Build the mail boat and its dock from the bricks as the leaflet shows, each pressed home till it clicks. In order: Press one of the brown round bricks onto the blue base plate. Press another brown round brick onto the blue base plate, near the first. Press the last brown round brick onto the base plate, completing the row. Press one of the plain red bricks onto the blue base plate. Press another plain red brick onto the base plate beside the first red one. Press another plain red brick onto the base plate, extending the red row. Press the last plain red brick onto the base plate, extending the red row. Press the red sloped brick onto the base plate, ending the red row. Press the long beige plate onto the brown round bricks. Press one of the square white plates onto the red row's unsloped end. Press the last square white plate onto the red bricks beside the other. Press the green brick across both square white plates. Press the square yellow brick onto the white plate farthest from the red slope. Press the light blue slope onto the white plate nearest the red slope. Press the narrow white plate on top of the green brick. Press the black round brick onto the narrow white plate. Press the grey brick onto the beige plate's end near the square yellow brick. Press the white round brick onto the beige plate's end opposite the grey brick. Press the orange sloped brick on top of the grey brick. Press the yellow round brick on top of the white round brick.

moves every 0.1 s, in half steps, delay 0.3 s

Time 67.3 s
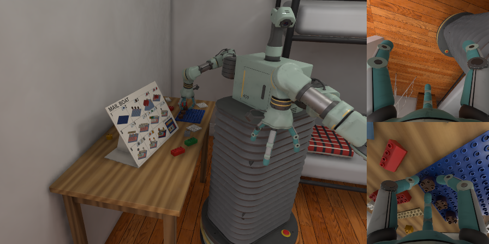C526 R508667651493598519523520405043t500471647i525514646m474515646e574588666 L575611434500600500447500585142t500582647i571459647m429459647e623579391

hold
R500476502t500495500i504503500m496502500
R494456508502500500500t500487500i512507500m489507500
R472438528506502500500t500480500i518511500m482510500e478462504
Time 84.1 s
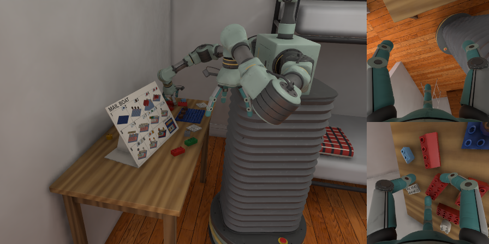C526 R486664675519586547438548438061t500464646i532518646m464521648e537579653 L541589466500600500497500600142t500582647i571459647m429459647e561558405

R503500501
R504504500
R504508500
R503510498
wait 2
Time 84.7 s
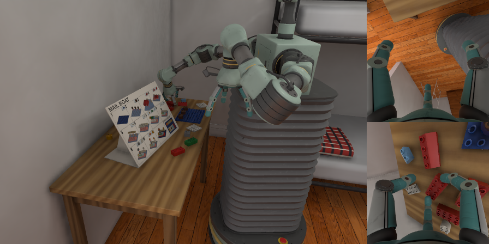C526 R486665675519586547438548438061t500464646i532519646m464522648e537580653 L541589466500600500497500600142t500582647i571459647m429459647e561558405

hold
Rt500493500i466502488m539493484
Rt500485500i474507491m532497488
Rt500484500i478510493m529500489
Ri481511494m527500490
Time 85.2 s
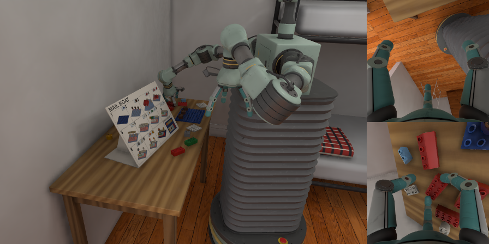C526 R486666675519586547438548438062t500463646i532519646m463521648e536581652 L541589466500600500497500600142t500582647i571459647m429459647e561558405

Ri484510496m526500491
Ri485510497m524498492
Ri487511497m523498493
Ri489511498m522498494
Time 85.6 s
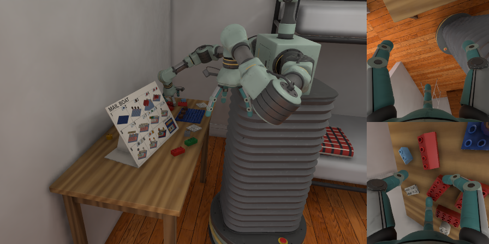C526 R486666675519586547438548438077t500447647i532525645m463526647e536581652 L541589466500600500497500600142t500582647i571459647m429459647e561558405

Ri492511499m520499494
Ri493508499m518499495
Ri495506500m515497496
Ri496505500m513497497
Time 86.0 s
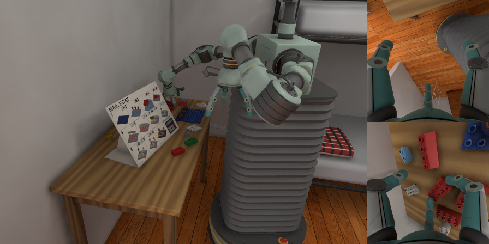C526 R486666675519586547438548438081t500446647i534531645m464528646e536581652 L541589466500600500497500600142t500582647i571459647m429459647e561558405

Ri497503500m510497498
Ri497500500m507498499
Ri499499501m505498500
Ri500499501m503499501
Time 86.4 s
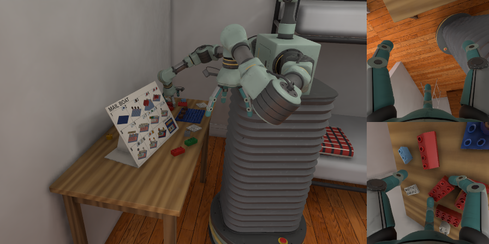C526 R486666675519586547438548438084t500446647i537536646m466528645e536581652 L541589466500600500497500600142t500582647i571459647m429459647e561558405

Ri502498501m501499501
R504500502500500500500i503498501m500502501
Ri504497501m498502501
Ri505497500m495503501
Ri505498500m493503501
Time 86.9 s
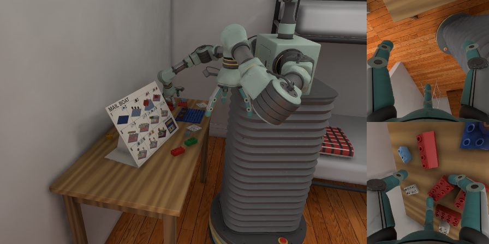C526 R486666674519586547438547438083t500446647i538534646m465526646e536581652 L541589466500600500497500600142t500582647i571459647m429459647e561558405

Ri505496500m493503501
Ri504498500m493502500
Ri504498500m494499500
Ri504499499
